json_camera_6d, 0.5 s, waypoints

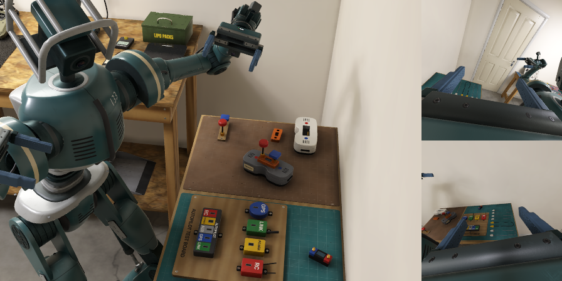R -343 47 1084, 95 26 15, -2 54 -84, 110. L 45 -203 1356, -27 64 -72, -95 -31 8, 110. Base. Camera 1162, 1 -79 -61
{"right": {"position": [-0.343, 0.047, 1.084], "rotation": [0.303, -0.796, -0.524, -0.020, 0.545, -0.838], "gripper": 0.110}, "left": {"position": [0.045, -0.203, 1.356], "rotation": [0.175, -0.702, -0.690, -0.947, -0.311, 0.077], "gripper": 0.110}, "base": [0.000, 0.000, 0.000]}

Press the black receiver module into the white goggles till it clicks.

{"right": {"position": [-0.344, 0.046, 1.084], "rotation": [0.302, -0.797, -0.524, -0.020, 0.544, -0.839], "gripper": 0.110}, "left": {"position": [0.044, -0.204, 1.357], "rotation": [0.174, -0.703, -0.689, -0.948, -0.309, 0.077], "gripper": 0.110}, "base": [0.062, -0.033, -0.154]}
